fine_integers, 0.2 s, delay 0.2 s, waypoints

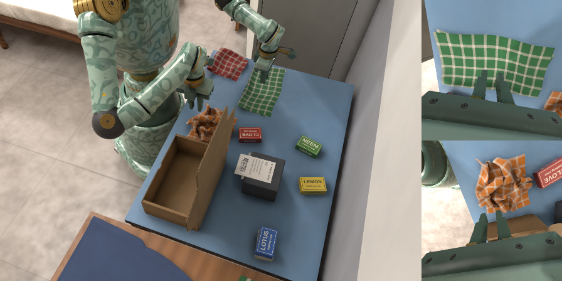R 332 -237 136, 2 0 -100, 100 0 2, 18. L 498 41 56, 2 1 -100, -9 -100 -1, 18. Base. Camera 638 -946 1063, -19 53 -83, 94 34 0
33207,-23689,13649,22142,22061,281,1829,49845,4139,5551,-31282,1362,-251,1827,0,0,0

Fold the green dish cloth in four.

32860,-24593,13799,22255,22185,32,1829,50304,3585,5305,-31463,318,11,1827,-7,6,-1
